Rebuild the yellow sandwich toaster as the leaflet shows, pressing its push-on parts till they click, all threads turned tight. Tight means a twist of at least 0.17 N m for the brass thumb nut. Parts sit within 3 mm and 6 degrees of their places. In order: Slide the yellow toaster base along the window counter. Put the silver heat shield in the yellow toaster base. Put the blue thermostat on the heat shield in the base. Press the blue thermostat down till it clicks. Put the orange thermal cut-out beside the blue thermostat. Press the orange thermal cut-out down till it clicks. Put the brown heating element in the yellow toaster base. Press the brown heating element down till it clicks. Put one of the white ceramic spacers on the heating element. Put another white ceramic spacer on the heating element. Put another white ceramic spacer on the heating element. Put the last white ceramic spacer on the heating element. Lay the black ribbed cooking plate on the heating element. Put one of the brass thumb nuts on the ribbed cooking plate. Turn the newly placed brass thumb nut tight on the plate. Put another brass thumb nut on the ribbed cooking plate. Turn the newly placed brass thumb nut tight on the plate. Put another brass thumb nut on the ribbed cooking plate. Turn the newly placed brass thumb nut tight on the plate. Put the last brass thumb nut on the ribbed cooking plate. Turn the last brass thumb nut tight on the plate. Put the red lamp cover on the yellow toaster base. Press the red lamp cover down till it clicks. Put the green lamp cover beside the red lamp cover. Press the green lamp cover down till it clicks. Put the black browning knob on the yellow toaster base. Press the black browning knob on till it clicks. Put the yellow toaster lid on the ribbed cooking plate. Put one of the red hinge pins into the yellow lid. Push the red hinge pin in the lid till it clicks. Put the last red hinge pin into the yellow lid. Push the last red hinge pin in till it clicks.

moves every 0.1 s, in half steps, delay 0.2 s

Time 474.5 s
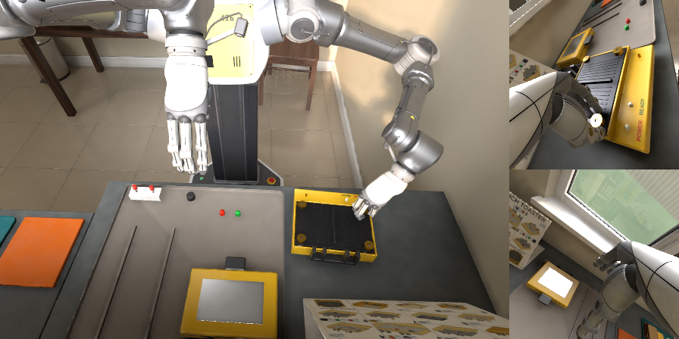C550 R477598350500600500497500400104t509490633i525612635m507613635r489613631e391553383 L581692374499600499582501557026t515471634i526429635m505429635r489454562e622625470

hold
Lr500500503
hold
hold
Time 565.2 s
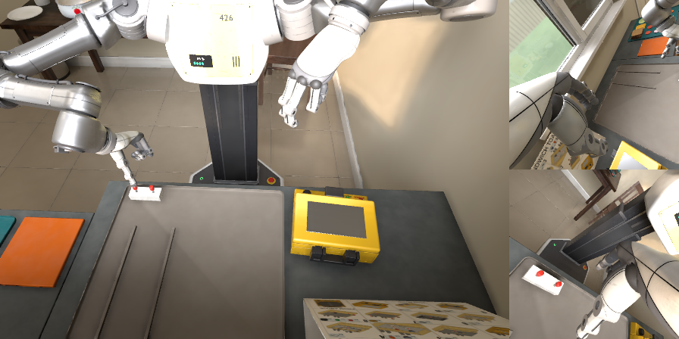C550 R419664391524596490517506598072t509490633i516610635m506547581r489543572e334609416 L524593367500600501567500575065t512490633i526409635m507409635r489457571e614565430

R494498511
hold
hold
R500520500t501503501i499500500
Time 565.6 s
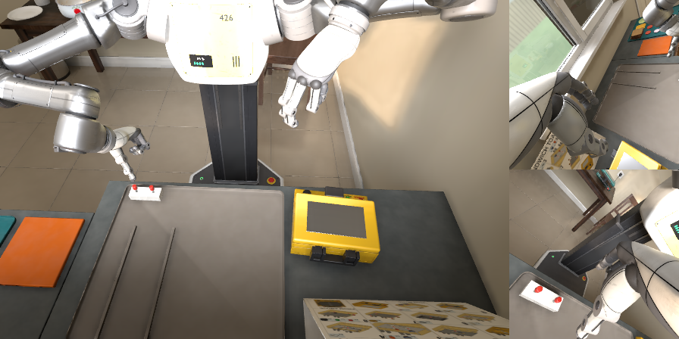C550 R416664395522597497514500599072t509490633i516610635m506547581r489543572e333609417 L524593367500600501567499575065t512490633i526409635m507409635r489457571e614565430

R502544500t501506501i500497501
R502566502t501509500i500494500
R500578502498502500500t501510500i500491500
R500570502t502510500i500491500
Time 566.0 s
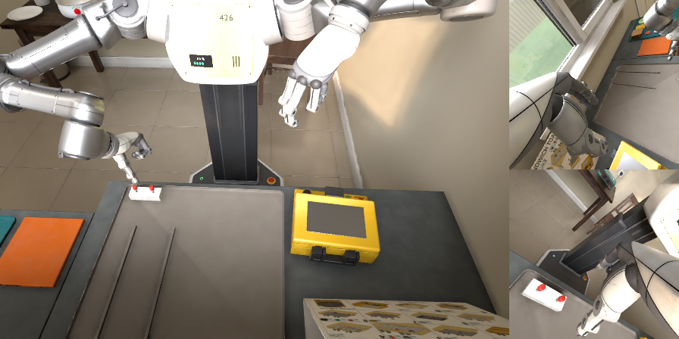C550 R417670395522597497514500599066t509494634i516608636m506547580r489543572e334612417 L524593367500600501567500575065t512490633i526409635m507409635r489457571e614565430

R500552502t502510500i500491499
R500528502t502511500i500490500
Rt502511500i500490500
Rt502511500i500490500
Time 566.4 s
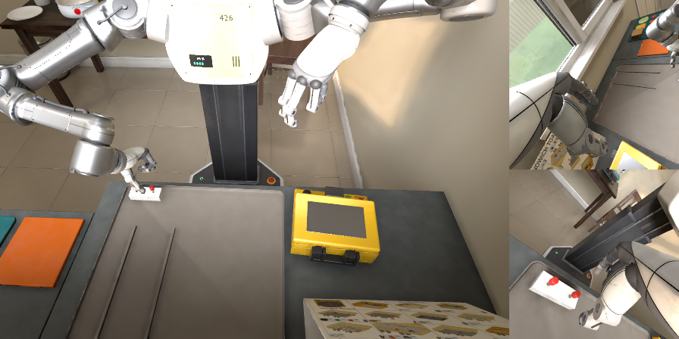C550 R417684395522597497515500599047t511507634i516595635m506547581r489543572e335620418 L524593367500600501567499575065t512490633i526409635m507409635r489457571e614565430

Rt502510500i500489500
Rt501508500i500489500
Rt501507500i500489500
Rt501507500i500495500
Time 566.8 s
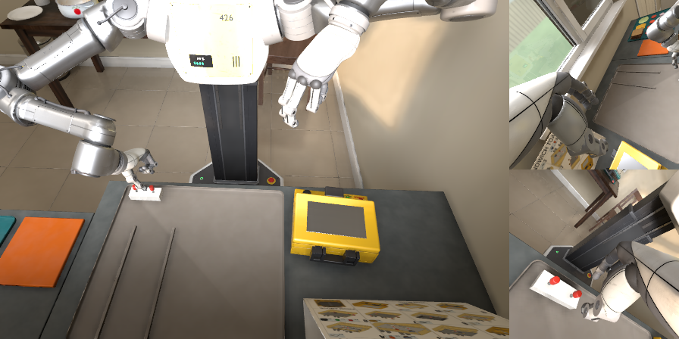C550 R417684395522597496515500599027t514520634i516582636m506547580r489543572e335621419 L524593367500600501567500575065t512490633i526409635m507409635r489457571e614565430

Rt500499500
Rt500502499i501493498m500500499r500500499
R499498504t500499500i500498500m500501500
Rt501503500i500499500
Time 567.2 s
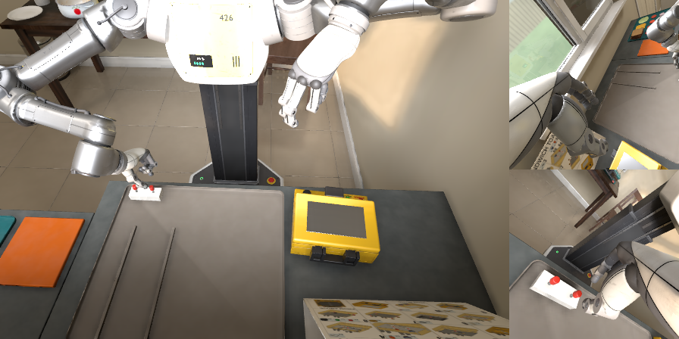C550 R417684395522597496515500599019t514525634i517574635m507547580r489543572e335621419 L524593367500600501567499575065t512490633i526409635m507409635r489457571e614565430

R500498502t500503501i499501501
Rt500503500i500496499
Rt501509498i501489497m500500497r500500498
R500506502t500501500i500499500m500499500r500500501
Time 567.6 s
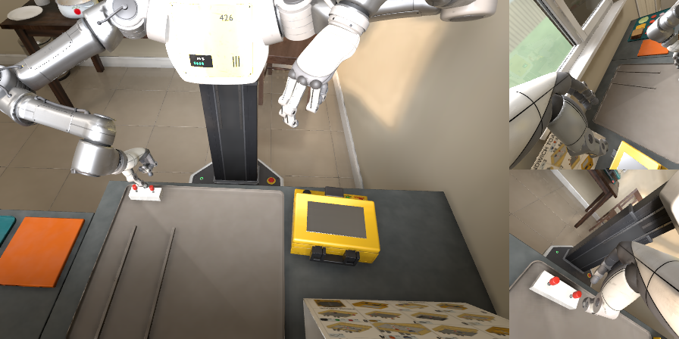C550 R417684395522597496515500599016t515528634i517573636m507547580r489543571e335621419 L524593367500600501567499575065t512490633i526409635m507409635r489457571e614565430

R502518502i499504501m500500501r500500501
R502528500500498500500m500500502
R500532500
R500532500
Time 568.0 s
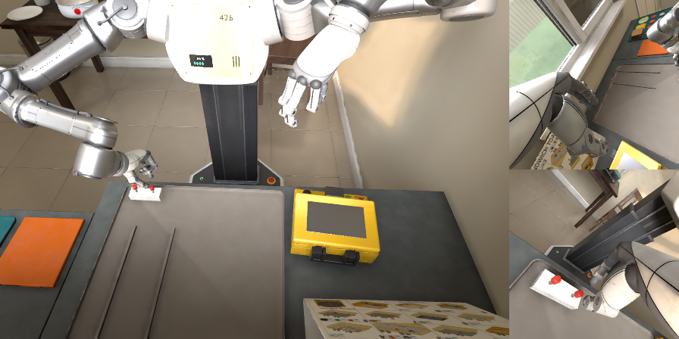C550 R417687395522597497515500599012t515530634i517570635m507547580r489543571e336622419 L524593367500600501567500575065t512490633i526409635m507409635r489457571e614565430

R500528502500500500500
R499518504
R500508502
hold
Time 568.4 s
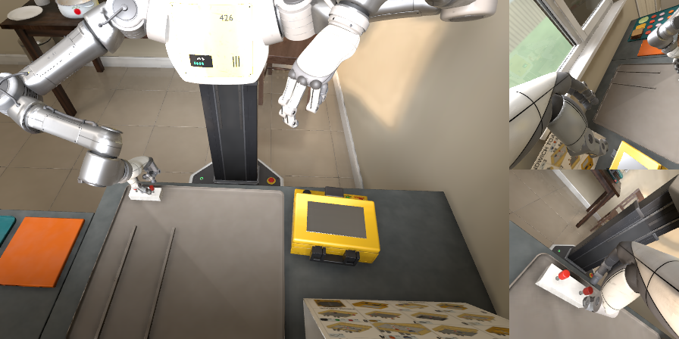C550 R417694395522597497514499599014t515529634i516572635m507547580r489543571e337626419 L524593367500600501567499575065t512490633i526409635m507409635r489457571e614565430

hold
Rt501504500i500497500
Rt501505500i500496500
Rt501505500i500496500
Rt500504500i500495500
